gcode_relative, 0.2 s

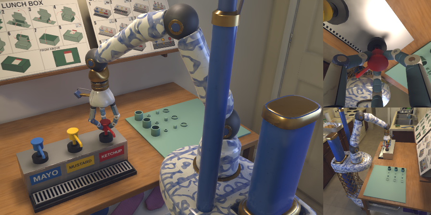R 392 252 180, 0 -4 -100, 23 -97 4, 25, tips 0 -19 145, 18 11 144, -18 10 145. Base. Camera -550 630 790, 73 -49 -47, -54 -84 2

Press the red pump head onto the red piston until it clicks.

G91 G1 X0.1 Y0.7 Z7.4 A0.0 B0.0 C0.0 S12.3
M100 (thumb) 0.0 -25.1 15.3
M100 (index) 29.9 17.2 21.6
M100 (middle) -32.7 19.5 25.7
